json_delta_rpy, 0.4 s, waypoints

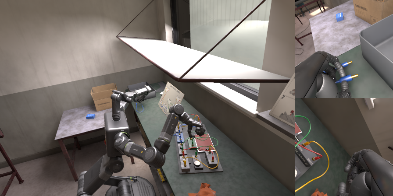R 511 -429 284, -5 -37 -93, 99 -12 0, 13, tips 17 27 106, 17 67 108, 6 44 74, -9 40 66, -21 39 59. L 387 758 29, 3 33 -94, 100 -9 0, 1, tips 18 -34 106, 20 -56 108, 6 -45 63, -10 -41 56, -22 -41 51. Base. Camera 65 -1258 1025, 18 89 -42, 96 -26 -13

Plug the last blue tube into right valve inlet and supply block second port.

{"right": {"position": {"x": -0.8, "y": -0.4, "z": 0.1}, "grip": 0.15, "thumb": {"thumb_x": -1.0, "thumb_y": -0.5, "thumb_z": -0.1}, "index": {"index_x": 0.0, "index_y": -0.2, "index_z": 0.0}, "middle": {"middle_x": -0.3, "middle_y": 0.3, "middle_z": -0.7}, "ring": {"ring_x": -0.3, "ring_y": -0.5, "ring_z": 0.7}, "little": {"little_x": 0.2, "little_y": 0.0, "little_z": 0.0}}, "left": {"position": {"x": -3.3, "y": -6.7, "z": 44.9}, "rotation": {"roll": -6.5, "pitch": -5.5, "yaw": -11.3}, "thumb": {"thumb_x": 1.4, "thumb_y": -8.3, "thumb_z": -5.2}, "index": {"index_x": 0.4, "index_y": 9.3, "index_z": -5.5}, "middle": {"middle_x": 0.0, "middle_y": -0.6, "middle_z": -0.6}, "ring": {"ring_x": -0.8, "ring_y": -1.4, "ring_z": -0.6}, "little": {"little_x": 0.1, "little_y": -0.7, "little_z": 0.1}}, "base": {"forward": 0.3, "left": 0.0, "turn_left": 0.0}}
